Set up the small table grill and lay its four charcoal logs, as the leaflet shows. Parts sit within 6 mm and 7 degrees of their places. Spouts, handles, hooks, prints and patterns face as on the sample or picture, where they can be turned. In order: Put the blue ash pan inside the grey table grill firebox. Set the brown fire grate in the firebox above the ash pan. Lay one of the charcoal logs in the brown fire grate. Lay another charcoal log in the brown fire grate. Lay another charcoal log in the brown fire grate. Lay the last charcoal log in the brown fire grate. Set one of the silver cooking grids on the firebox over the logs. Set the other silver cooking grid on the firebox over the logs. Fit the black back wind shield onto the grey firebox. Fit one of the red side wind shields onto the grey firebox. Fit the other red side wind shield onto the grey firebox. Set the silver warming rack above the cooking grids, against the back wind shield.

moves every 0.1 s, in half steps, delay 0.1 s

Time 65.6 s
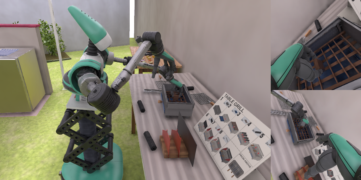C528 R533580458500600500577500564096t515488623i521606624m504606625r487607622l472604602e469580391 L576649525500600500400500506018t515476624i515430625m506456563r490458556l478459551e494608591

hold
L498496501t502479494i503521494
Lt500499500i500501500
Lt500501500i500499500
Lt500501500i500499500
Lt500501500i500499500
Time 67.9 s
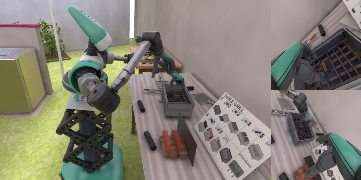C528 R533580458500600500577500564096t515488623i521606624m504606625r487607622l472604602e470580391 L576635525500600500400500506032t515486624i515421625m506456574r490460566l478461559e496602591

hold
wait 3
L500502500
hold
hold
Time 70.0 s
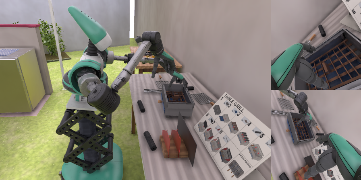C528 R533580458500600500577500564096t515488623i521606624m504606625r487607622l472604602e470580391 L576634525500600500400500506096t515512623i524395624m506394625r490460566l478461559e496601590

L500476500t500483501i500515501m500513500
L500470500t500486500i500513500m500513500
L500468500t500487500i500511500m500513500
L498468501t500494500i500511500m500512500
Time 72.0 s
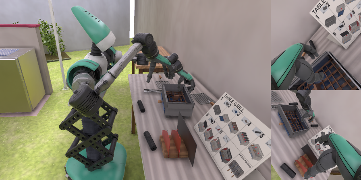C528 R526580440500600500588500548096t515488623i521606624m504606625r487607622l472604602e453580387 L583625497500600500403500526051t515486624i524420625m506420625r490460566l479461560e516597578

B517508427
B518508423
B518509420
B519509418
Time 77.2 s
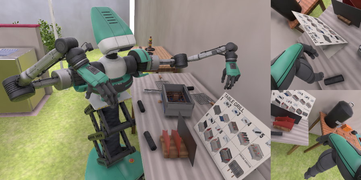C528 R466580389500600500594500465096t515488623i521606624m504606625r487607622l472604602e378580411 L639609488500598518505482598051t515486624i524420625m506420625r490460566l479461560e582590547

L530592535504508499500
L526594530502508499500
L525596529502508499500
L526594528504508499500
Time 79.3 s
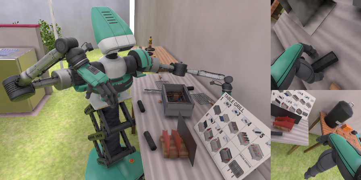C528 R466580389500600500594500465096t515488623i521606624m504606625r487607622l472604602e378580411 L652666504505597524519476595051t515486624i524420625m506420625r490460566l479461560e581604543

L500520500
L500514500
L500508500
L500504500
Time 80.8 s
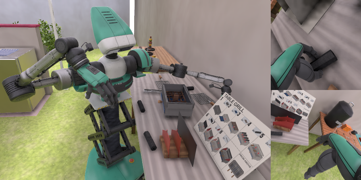C528 R466580389500600500594500465096t515488623i521606624m504606625r487607622l472604602e378580411 L652671504505597524519476595035t515479624i524429625m506429625r490460566l479461560e581606541

Lt500496500i500505500m500505500
Lt500499500i500501500m500501500
Lt501485497i499506498m500506497r500500498l500500498
Lt503470491i498513496m499513494r500500497
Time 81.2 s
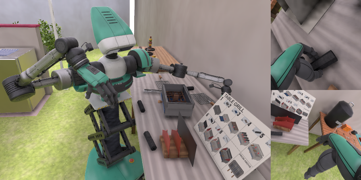C528 R466580389500600500594500465096t515488623i521606624m504606625r487607622l472604602e378580411 L652670504505597524519476595031t515479624i524433626m506433626r490460566l479461560e581606541

Lt504461485i498518494m499518492r500500497l500500497
L500496500i498518494r500500497
L500494500t504462484i497520493m500519492r500500497l501500498
L500488500i497520493r500500497l501499498
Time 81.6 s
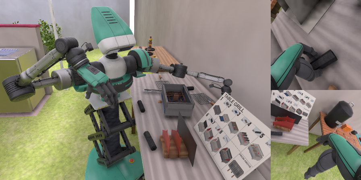C528 R466580389500600500594500465096t515488623i521606624m504606625r487607622l472604602e378580411 L652670504505597524519476595027t515475624i524434625m506433625r490460563l479460557e581606541

L498480501r500500497l501499498
L498468501r500500497l500500498
L498462501l500500498
L500460500r500499497l500500498
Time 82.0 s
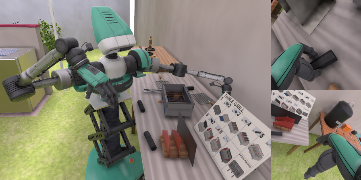C528 R467580389500600500594500465096t515488623i521606624m504606625r487607622l472604602e378580411 L652666504505597524519476595027t515475624i524434625m508433625r490460560l479460554e581604543

L500462500
L500472500l500499498
L498482501
Lr499499499
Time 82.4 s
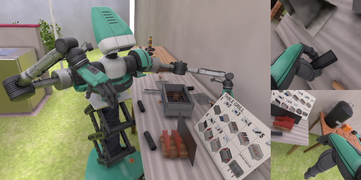C528 R466580389500600500594500465096t515488623i521606624m504606625r487607622l472604602e378580411 L652659504505597524519476595027t515475624i524434625m508433625r490459557l479459552e581602544

L500496500
hold
Lr500498499
L500498500
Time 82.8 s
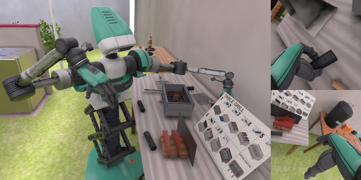C528 R467580389500600500594500465096t515488623i521606624m504606625r487607622l472604602e378580411 L652658504505597524519476595027t515475624i524434625m508433625r490458556l478459551e581602544

L500494500
L500488500
L500476500e501484504
L500468500
L498464501
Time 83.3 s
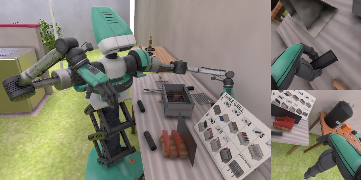C528 R467580389500600500594500465096t515488623i521606624m504606625r487607622l472604602e378580411 L652655504505597524519476595027t515475624i524434625m508433625r490457556l478459551e581600545

L498468501
L500474500
L500482500
hold
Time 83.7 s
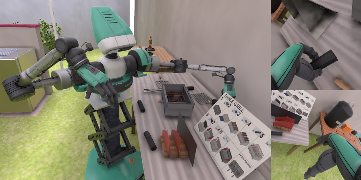C528 R466580389500600500594500465096t515488623i521606624m504606625r487607622l472604602e377580411 L652649504505597524519476595027t515475624i524434625m508433625r490457556l478459551e582598545

hold
hold
B497501500
B487504501
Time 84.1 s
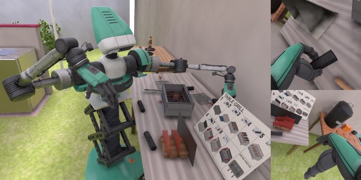C528 R466580389500600500594500465096t515488623i521606624m504606625r487607622l472604602e377580411 L652648504505597524519476595027t515475624i524434625m508433625r490457556l478459551e582598545

B474509501
B461513502
B452516502
Lt505462484m498519492 B446518503
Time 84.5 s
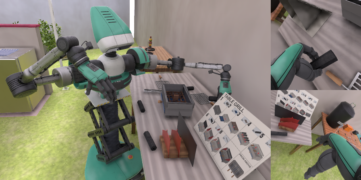C528 R464580401500600501594500465096t515488623i521606624m504606625r487607622l472604602e375580421 L649648517505597524519475595027t515475624i524434625m508433625r490457556l478459551e579598555

B445518503
B447517503
B453516502
B462513501
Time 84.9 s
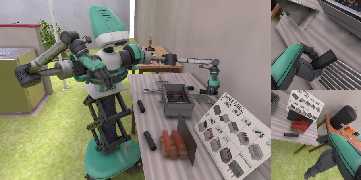C528 R457579426500600500594500466096t515488623i521606624m504606625r487607622l472604602e369580444 L642648543505597524518476595027t516475624i524434625m507434625r490457556l478459551e571598580

B473509501
B487504501
hold
hold
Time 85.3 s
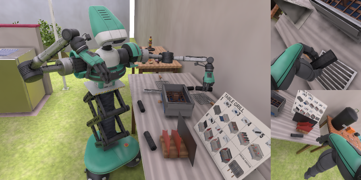C528 R454579437500600500594500466096t515488623i521606624m504606625r487607622l472604602e365580456 L638648554505597523518476596027t516475624i524434625m507434625r490457556l478459551e567598593

L498496494 B499500500
L490486503
L481472507
L471462502500498500500
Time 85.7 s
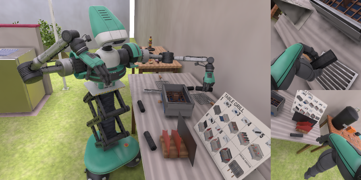C528 R455580435500600500594500466096t515488623i521606624m504606625r487607622l472604602e365580456 L637646553504597524518476595027t516475624i524434625m507434625r490457556l478459551e567597595

L461454492500496500500
L450448491500496500500
L438448495501496502500
L426454496501494502500
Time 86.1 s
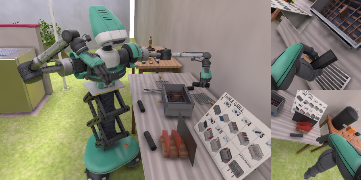C528 R455580435500600500594500466096t515488623i521606624m504606625r487607622l472604602e365580456 L628636552505597524515475596027t516475624i524434625m507434625r490457556l478459551e564594606

L417466494498494501500
L411478493500494503500
L407490491500494503500
L403498489501494502500
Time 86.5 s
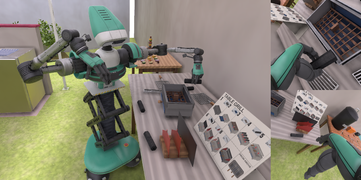C528 R455580435500600500594500467096t515488623i521606624m504606625r487607622l472604602e365580456 L610630551503597525511475596027t516475624i524434625m507434625r490457556l478459551e558587619

L401502490501494502500
L407504491500494503500e463476541
L417510491500494503500e470484530
L428516492498494501500
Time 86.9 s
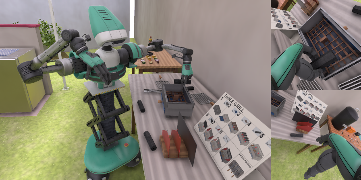C528 R455579435500600500594500467096t515488623i521606624m504606625r487607622l472604602e365580456 L589631549502597526507474596027t516475624i524434625m507434625r490457556l478459551e550580629

L445520494501496502500
L462518497
L479514496498498501500
L492508499
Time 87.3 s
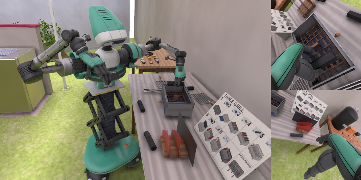C528 R455580435500600500594500467096t515488623i521606624m504606625r487607622l472604602e365580456 L578635548501596527505473596027t516475624i524434625m507434625r490457556l478459551e546578633

L497504500
hold
hold
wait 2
L500498503502502499500
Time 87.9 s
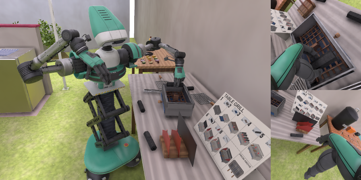C528 R455580435500600500594500467096t515488623i521606624m504606625r487607622l472604602e365580456 L578636547500597526505474597027t516475624i524434625m507434625r490457556l478459551e545577633

L499500506
L501512507502502499500
L500526510500502500500
L500542510500502500500m498518493
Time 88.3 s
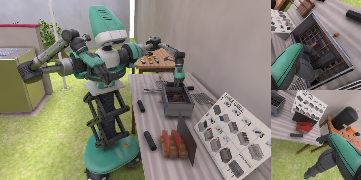C528 R455580435500600500594500467096t515488623i521606624m504606625r487607622l472604602e365580456 L578637548501596527505473596027t516475624i524434625m507434625r490457556l478459551e545577633

L499552508
L499550506
L501542504
L500528503
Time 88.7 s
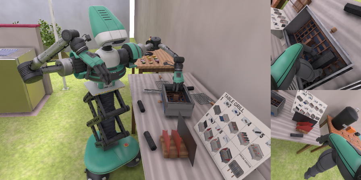C528 R455580435500600500594500466096t515488623i521606624m504606625r487607622l472604602e365580456 L578647550501596527506473596027t516475624i523434625m505434625r490457556l478459551e545577633

L498512501
L500504500
L500500500
hold
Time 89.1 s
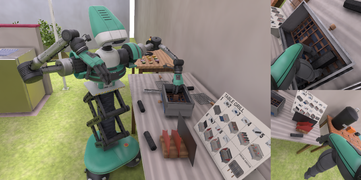C528 R455580435500600500594500466096t515488623i521606624m504606625r487607622l472604602e365580456 L578651551501596527506473596027t516475624i523434625m505434625r490457556l478459551e546577633

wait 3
Lt501479494i499510497m500509497
Lt499500500i500501500m500501500
Lt500501500i500499500m500499500
Lt500501500i500498500m500498500
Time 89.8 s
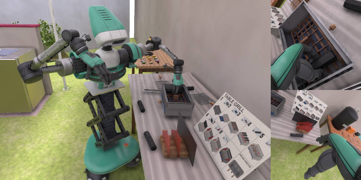C528 R455580435500600500594500467096t515488623i521606624m504606625r487607622l472604602e365580456 L578651551501596527506473596028t516477624i523433625m505434625r490457556l478459551e546577633

Lt501500500i500498500m500498500
Lt500502500i500497500m500498500
Lt500505500i500493500m500494500r500502504l500500502
Lt500504500i500495500l500501503
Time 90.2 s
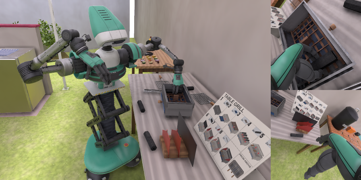C528 R455580435500600500594500467096t515488623i521606624m504606625r487607622l472604602e365580456 L578651551501596527506473596033t516478625i524431625m505431626r490457556l478459551e545577633

Lt500502500m501496500r500502507l501502506
hold
L500498500t500499500r500500504l500500503
L500496500r500500502l500500502
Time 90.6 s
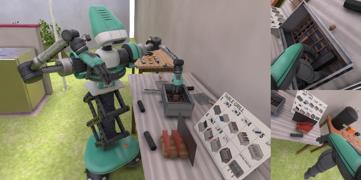C528 R455580435500600500594500467096t515488623i521606624m504606625r487607622l472604602e365580456 L578651551501596527506473596042t516482625i524426625m506425626r490459562l479461556e545577633

L500488497r500500502l500500502
L501478494r500500502
L498468491
L497454487
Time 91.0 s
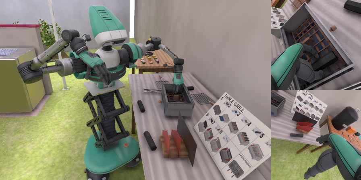C528 R455580435500600500594500467096t515488623i521606624m504606625r487607622l472604602e365580456 L578649550501596527506473596041t516481625i524426625m506425626r490459565l478461559e545577633

L499446486
L499444486
L500452487
L500466490
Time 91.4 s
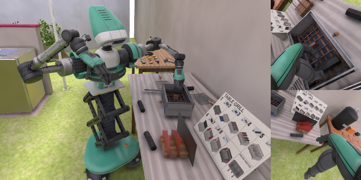C528 R455580435500600500594500466096t515488623i521606624m504606625r487607622l472604602e365580456 L578638547502596527506473596041t516481625i524426625m506425626r490459566l478461559e546577632

L499480496
hold
hold
hold
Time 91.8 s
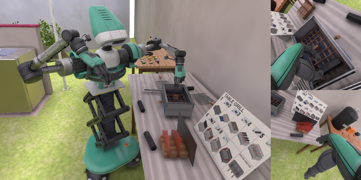C528 R455580435500600500594500467096t515488623i521606624m504606625r487607622l472604602e365580456 L578633546501596527506473596041t516481625i524426625m506425626r490459566l478461559e547578632

hold
L502500499
hold
hold
L500500500
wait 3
L502498496500502500500
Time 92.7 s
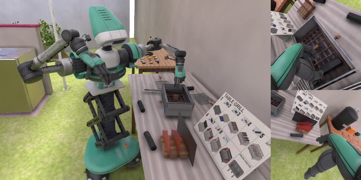C528 R455580435500600500594500467096t515488623i521606624m504606625r487607622l472604602e365580456 L578633546501596527506473596041t516481625i524426625m506425626r490459566l478461559e547578632

L507494492499504498500
L510492487499506496500
L511490481499508496500
L514486476496510495500e517502482
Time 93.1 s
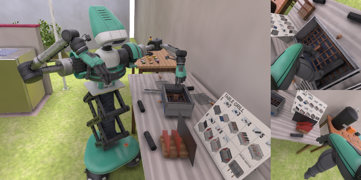C528 R455580435500600500594500467096t515488623i521606624m504606625r487607622l472604602e365580456 L580632543504596526509474596041t516481625i524426625m506425626r490459566l478461559e549579630

L520484470495512494500e520500477
L522482466495514494500e524504472
L521482461494516495500e525514470
L522482460490516497500e524522472
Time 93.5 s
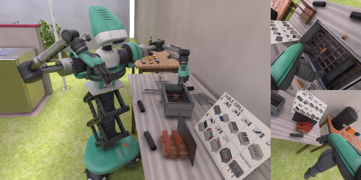C528 R455580435500600500594500466096t515488623i521606624m504606625r487607622l472604602e365580456 L584629536510597522517476596041t516481625i524426625m506425626r490459566l478461559e553580625

L525482458488514497500e522526470
L527486459486514498500e519532473
L529486465484512499500e518534474
L532490473483510501500
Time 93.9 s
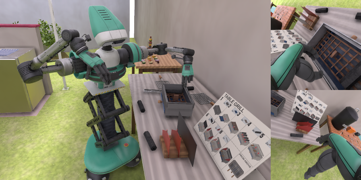C528 R455579435500600500594500466096t515488623i521606624m504606625r487607622l472604602e365580456 L590625527513598512528485595041t516481625i524426625m506425626r490459566l478461559e558586619

L537498482481506505500
L544502494479502506500
L549512510479500506500
L554520527481496507500
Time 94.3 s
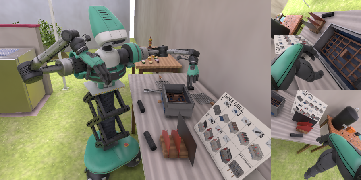C528 R455580435500600500594500467096t515488623i521606624m504606625r487607622l472604602e365580456 L598625523510599497532500595041t516481625i524426625m506425626r490459566l478461559e560590616

L557528544480490510500
L558536562480486510500e481614512
L557544580482482509500e479574532
L562560606480478510500e472578542
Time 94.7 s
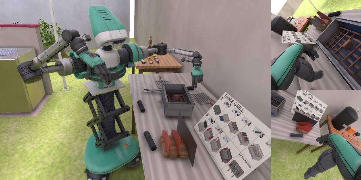C528 R455580435500600500594500467096t515488623i521606624m504606625r487607622l472604602e365580456 L608629531505599486526512596041t516481625i524426625m506425626r490459566l478461559e558586620

L570592643477470516500e460570553
L570616676472464519500
L562630698472460519500
L544636704475460520500
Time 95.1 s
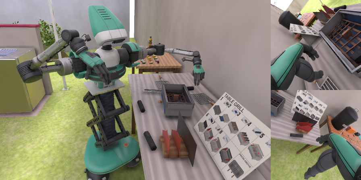C528 R455580435500600500594500467096t515488623i521606624m504606625r487607622l472604602e365580456 L618634549506598481513518598041t516481625i524426625m506425626r490459566l478461559e553589626

L519612682483466513500e430672527
L503562634495476506500e444708470
L497536611501478504500e454658467
L492544607501476507500e461596479
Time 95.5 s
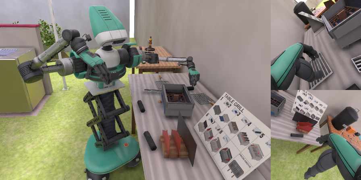C528 R455580436500600500594500467096t515488623i521606624m504606625r487607622l472604602e365580456 L623651582505596472491529595041t516481625i524426625m506425626r490459566l478461559e542611634

L491530583502484503500e474526505
L495508565504490499500e483494518
L496504541503494500500
L498498517
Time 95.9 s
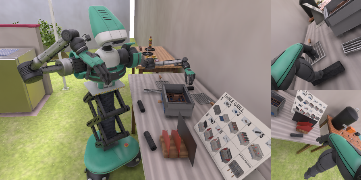C528 R454579435500600500594500466096t515488623i521606624m504606625r487607622l472604602e365580456 L621657599506596472479528594041t516481625i524426625m506425626r490459566l478461559e535624632

L501498504
hold
hold
L500500500500498500500
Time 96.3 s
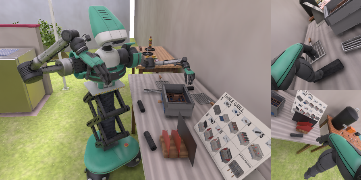C528 R455580435500600500594500466096t515488623i521606624m504606625r487607622l472604602e365580456 L621657600506596473479528594041t516481625i524426625m506425626r490459566l478461559e535623633

L500502500t499505500i500495500m500495500
L498506501
L498512501e498492507
L498520501t500502500i500498500e496490508
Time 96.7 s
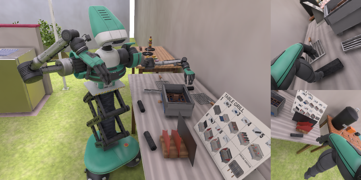C528 R455580435500600500594500467096t515488623i521606624m504606625r487607622l472604602e365580456 L621658601506596473478528594049t515485625i524421625m506421626r490459566l478461559e534624633

L501524502e498494504
L501528502e499504498
L501530502502500499500
L500530500
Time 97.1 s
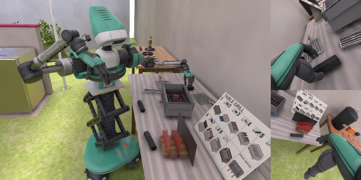C528 R455580435500600500594500466096t515488623i521606624m504606625r487607622l472604602e365580456 L621664601506596473478528594051t515486625i524420625m506420626r490459566l478461559e534623634

L500526500
L498520501
L498516501
L500510500
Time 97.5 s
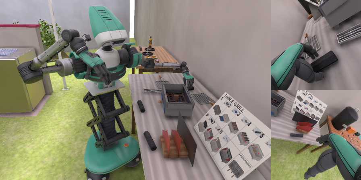C528 R455579435500600500594500467096t515488623i521606624m504606625r487607622l472604602e365580456 L621669601506596473478527594051t515486625i524420625m506420626r490459566l478461559e534624633

L502506499
hold
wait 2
Lt500495500i500505500m500506500
hold
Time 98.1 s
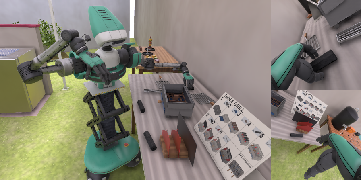C528 R454580435500600500594500467096t515488623i521606624m504606625r487607622l472604602e365580456 L621670601506596474478527594051t516486624i524420625m506420626r490459566l478461559e534624633

Li500505500m500506500
Lt500495500i500505500m500506500
Li500505500m500506500
Lt499496500i500505500m500506500
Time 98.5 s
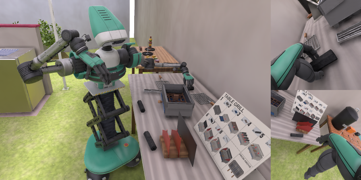C528 R454580435500600500594500466096t515488623i521606624m504606625r487607622l472604602e365581456 L621670601506596474478527594040t516482624i524426625m506428626r490459566l478461559e534624633

Lt499496500i500505500m500506500
Lt499495500i500505500m500503500
Lt499500500i500505500m500500499
Lt500498500i500501500m500503499
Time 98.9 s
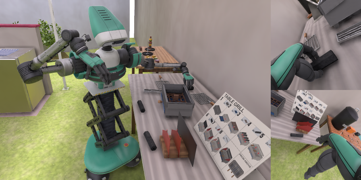C528 R454580435500600500594500466096t515488623i521606624m504606625r487607622l472604602e365581456 L621670601506596474478527594031t515479625i524433626m506433626r490459566l478461559e534624633

Lt501484496i499507498m500510496r500500499l501500499
Lt503469490i498513495m499516494r500500497l501500497
Lt504459484i498519493m499520491
Lt504461484r500500497
